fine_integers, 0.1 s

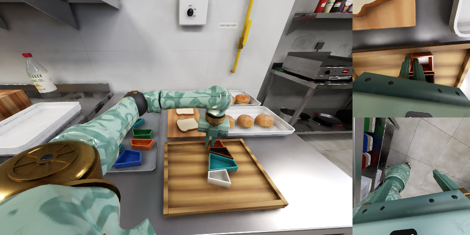R 348 -329 1088, 0 0 -100, -1 -100 0, 110. L 512 268 914, 1 -1 -100, 59 -81 1, 11. Base. Head 50 34. Camera 161 68 1302, 53 64 -56, 77 -64 0
34793,-32895,108750,31407,-103,18,11000,51248,26815,91366,29732,9719,56,1107,0,0,0,8777,5921

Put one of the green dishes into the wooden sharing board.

34798,-32876,108755,31404,-102,20,11000,51284,26953,92414,29732,9715,51,1107,-1,-1,2,8771,5926
